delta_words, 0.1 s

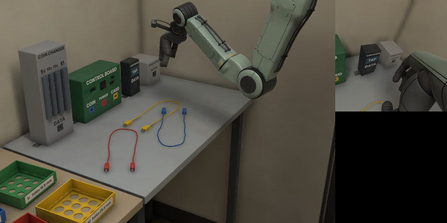R -25 598 1707, -24 97 -2, -8 0 100, 30, tips 21 22 132, 22 90 132, 8 52 89, -14 48 80. Camera 782, 0 42 91, 100 0 0

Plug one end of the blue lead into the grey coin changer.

R right 2 down 24 near 17 cw 13 tipleft 2 close 3t500502500i500498499m500500499r500500499
